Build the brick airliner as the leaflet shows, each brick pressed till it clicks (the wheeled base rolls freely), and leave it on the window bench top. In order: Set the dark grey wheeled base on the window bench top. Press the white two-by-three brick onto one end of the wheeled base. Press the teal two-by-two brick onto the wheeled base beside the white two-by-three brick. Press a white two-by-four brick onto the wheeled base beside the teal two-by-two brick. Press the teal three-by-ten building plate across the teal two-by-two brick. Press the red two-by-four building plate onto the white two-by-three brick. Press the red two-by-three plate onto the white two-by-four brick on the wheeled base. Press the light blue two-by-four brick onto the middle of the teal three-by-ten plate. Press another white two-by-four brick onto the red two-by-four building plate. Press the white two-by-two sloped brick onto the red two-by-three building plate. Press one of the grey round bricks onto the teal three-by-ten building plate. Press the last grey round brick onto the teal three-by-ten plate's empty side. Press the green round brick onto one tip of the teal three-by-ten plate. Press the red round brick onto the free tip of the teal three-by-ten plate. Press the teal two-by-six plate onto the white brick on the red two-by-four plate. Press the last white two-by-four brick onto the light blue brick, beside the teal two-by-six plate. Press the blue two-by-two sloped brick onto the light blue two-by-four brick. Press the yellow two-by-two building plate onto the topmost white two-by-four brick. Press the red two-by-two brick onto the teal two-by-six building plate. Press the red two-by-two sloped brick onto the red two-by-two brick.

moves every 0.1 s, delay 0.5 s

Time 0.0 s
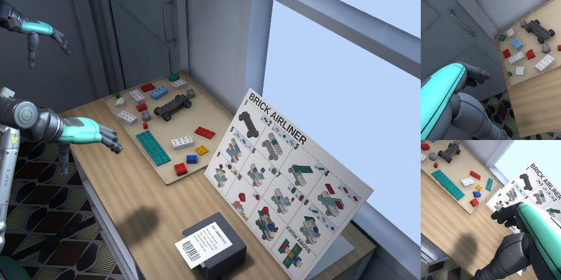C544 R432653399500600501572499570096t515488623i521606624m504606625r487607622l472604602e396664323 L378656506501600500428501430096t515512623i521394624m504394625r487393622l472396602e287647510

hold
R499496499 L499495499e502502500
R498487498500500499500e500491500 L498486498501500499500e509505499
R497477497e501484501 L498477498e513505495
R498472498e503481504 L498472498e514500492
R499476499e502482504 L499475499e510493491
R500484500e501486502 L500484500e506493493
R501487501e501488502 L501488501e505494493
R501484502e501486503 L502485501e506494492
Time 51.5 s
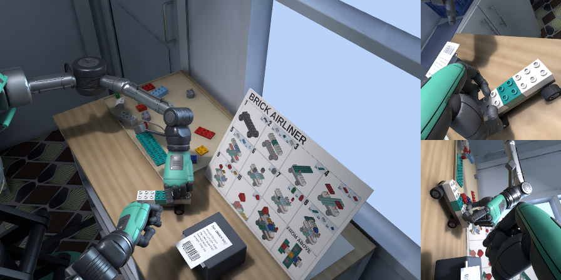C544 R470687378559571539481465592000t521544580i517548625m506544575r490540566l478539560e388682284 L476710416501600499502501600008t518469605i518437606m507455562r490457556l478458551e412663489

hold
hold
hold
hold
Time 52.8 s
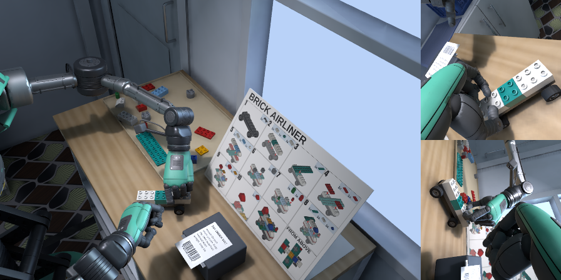C544 R470687378559571539481465592000t521544580i517548625m506544575r490540566l478539560e388682284 L476709415500600500502500600008t518469606i518437608m507455562r490457556l478458551e412663489

L500480500i499499500m500502507r500502506l501502505
L500484500t499500500m500501507r500501504l500501504
L500491500m500500506
Lr500502503l500500502
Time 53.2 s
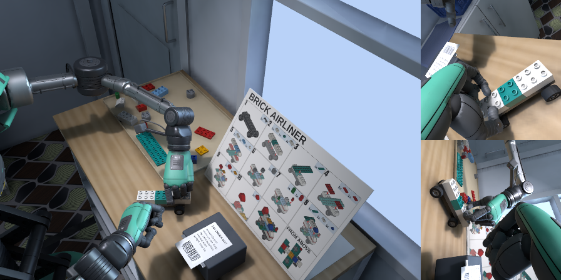C544 R470687378559571539481465592000t521544580i517548625m506544575r490540566l478539560e388682284 L476708415500600500502500600010t518471606i518436608m507455562r490457556l478458551e412662489

Lm500500503r500502503
Lr500501503
Lt501500500i500499501r500499501l501500501
Lt518491503i499486507m499500510r500500502l500500501
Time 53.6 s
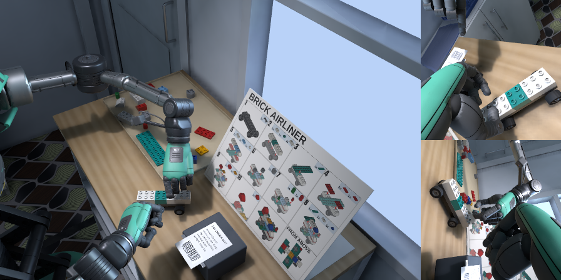C544 R470687378559571539481465592000t521544580i517548625m506544575r490540566l478539560e388682284 L476702415501600500502500600011t518471606i518435607m507457569r490459560l479461555e413660489

Lt539474498i500464511m498484537r499498523l501503508
Lt546456487i502435496m497437550r495468553l495490535
Lt532445473i509438484m499395521r492415545l485451545
Lt503445466i509459479m500409496r493397510l479420522
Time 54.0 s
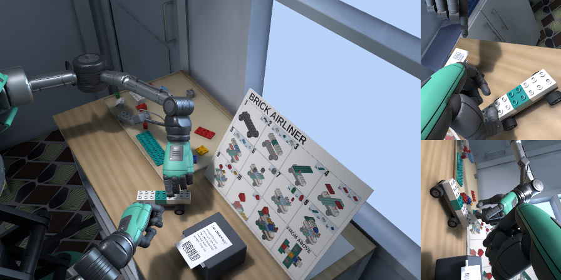C544 R470687378559571539481465592000t521544580i517548625m506544575r490540566l478539560e388682284 L476701415500600500502500600011t517471606i517434608m507457574r490461564l479461557e413660489

Lt490464476i508485487l482431499
Lt492484487i503499499r500476488l494460483
Lt497502503i496516514m500506504r501500501l500488491
Lt496516511i490546528m499549519r501530517l502507505
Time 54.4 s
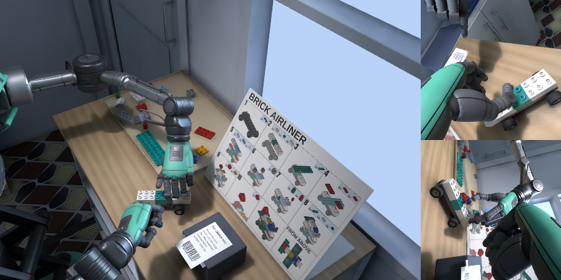C544 R470687378559571539481465592000t521544580i517548625m506544575r490540566l478539560e388682284 L476701415500600500502500600030t566433598i519373611m504402627r486433616l476453592e413660489

Lt487530515i490576526m500592498r504577506l508545515
Lt475542508i496578511m502590466r507593468l516575493
Lt468544496i500550500m503556450r506568451l516567465
Lt477530494i501520497
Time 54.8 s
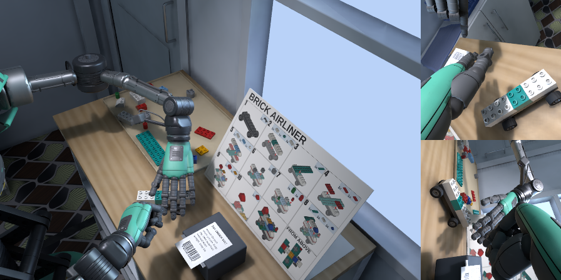C544 R470687378559571539481465592000t521544580i517548625m506544575r490540566l478539560e388682284 L476701415500600500502500600026t560398574i526362602m504353608r483362605l459382589e413660489

Lt487516495i500503499l508506477
Lt492506496i500498501m500501496r500501494l501501492
L499499502t496502498i500503499r500499495l501500495
L496495509t497502498l500500496e496494508
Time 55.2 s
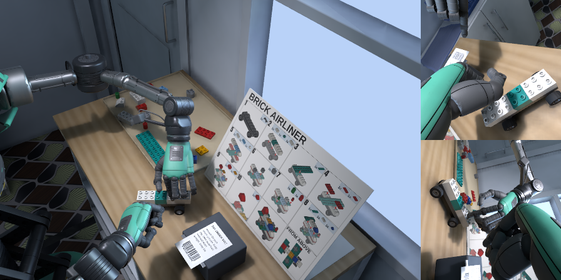C544 R470687378559571539481465592000t521544580i517548625m506544575r490540566l478539560e388682284 L476701415500600500502500600000t542431588i516440628m505449598r488451598l463446597e413660489

L491493520
L486494532
L483498542
L480499549
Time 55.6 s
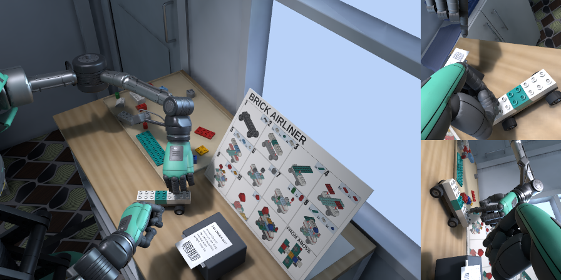C544 R470687378559571539481465592000t521544580i517548625m506544575r490540566l478539560e388682284 L476701416500600500502500600000t523455581i517451625m506456575r490461568l478461562e413660489

L479500552500501501500e469499534
L478500553e468497531
L478500553
L478502553
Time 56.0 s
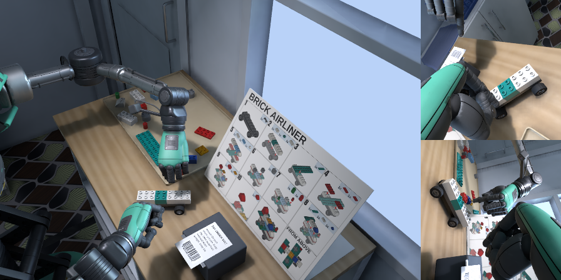C544 R470687378559571539481465592000t521544580i517548625m506544575r490540566l478539560e388682284 L472699425501600500502500600000t521456580i517453624m506456575r490459566l478461560e409658496

L478506551
L481511545
L486516536
L491518522
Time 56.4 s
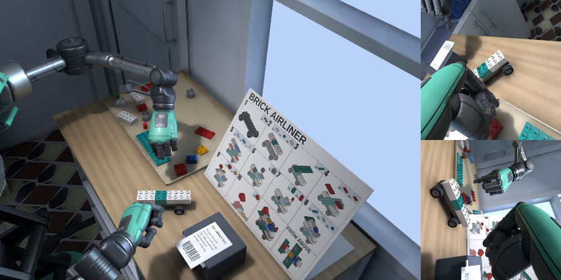C544 R470687378559571539481465592000t521544580i517548625m506544575r490540566l478539560e388682284 L462699450501600500503500600000t521456580i517453624m506456575r490459566l478461560e392659513

L495517511
L498510504
hold
hold
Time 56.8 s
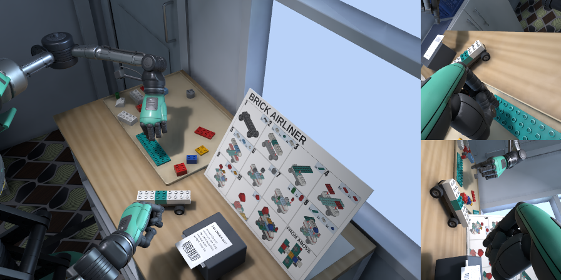C544 R470687378559571539481465592000t521544580i517548625m506544575r490540566l478539560e388682284 L454704469501600500503500600000t521456580i517453624m506456575r490459566l478461560e380660520

hold
hold
L500508499
L500516499500499500500
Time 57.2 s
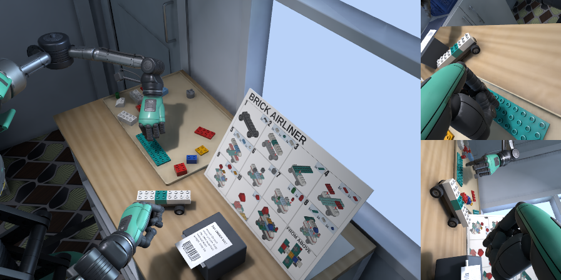C544 R470687378559571539481465592000t521544580i517548625m506544575r490540566l478539560e388682284 L453708472500600500503500600000t521456580i517453624m506456575r490459566l478461560e378661521

L500519500e500501500
L501515501
L503508503
L506503505
L508501508
L507500508i500499500
